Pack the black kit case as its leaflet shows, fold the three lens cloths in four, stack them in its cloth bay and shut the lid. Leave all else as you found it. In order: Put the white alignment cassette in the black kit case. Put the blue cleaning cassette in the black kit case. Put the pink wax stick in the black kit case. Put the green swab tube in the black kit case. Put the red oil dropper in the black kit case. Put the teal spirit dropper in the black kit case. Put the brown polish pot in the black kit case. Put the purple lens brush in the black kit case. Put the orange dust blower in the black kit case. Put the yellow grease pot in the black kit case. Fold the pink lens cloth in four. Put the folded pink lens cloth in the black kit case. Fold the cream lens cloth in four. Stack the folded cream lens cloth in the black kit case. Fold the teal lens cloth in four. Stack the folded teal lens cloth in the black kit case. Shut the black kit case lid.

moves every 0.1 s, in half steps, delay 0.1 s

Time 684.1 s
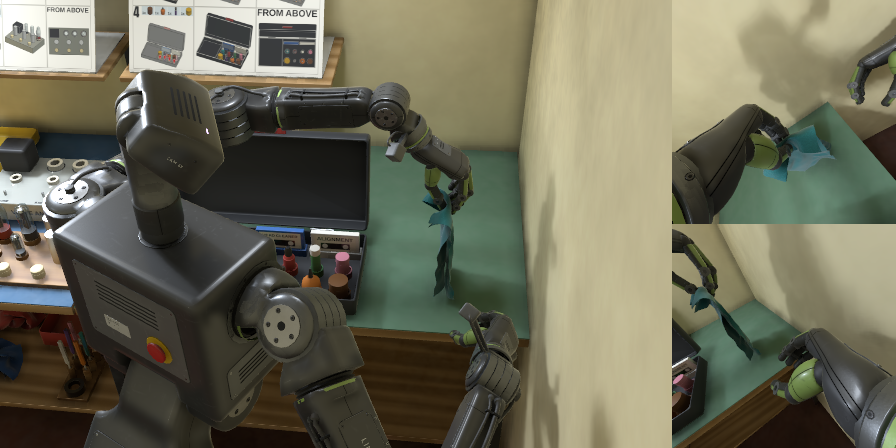C539 R546763496454557568583500556032t515523624i521571625m504571625r487571621l472573609e511743383 L541730544501600500401501513000t516457622i522442625m505443625r488448622l472445609e443691562

hold
hold
hold
hold
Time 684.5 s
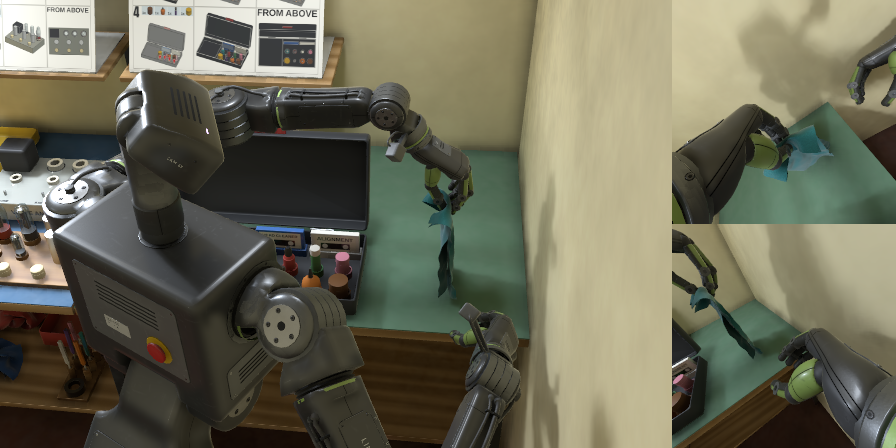C539 R546763496454557568583500556032t515523624i521571625m504571625r487571621l472573609e511743383 L541730544501600500401501513000t516457622i522442625m505443625r488448622l472445609e443691562

hold
hold
hold
hold
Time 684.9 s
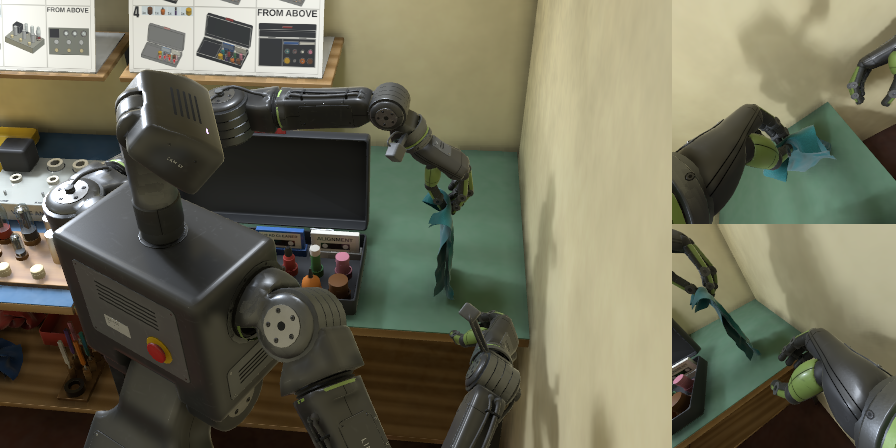C539 R546763496454557568583500556032t515523624i521571625m504571625r487571621l472573609e511743383 L541730544501600500401501513000t516457622i522442625m505443625r488448622l472445609e443691562

hold
hold
hold
hold
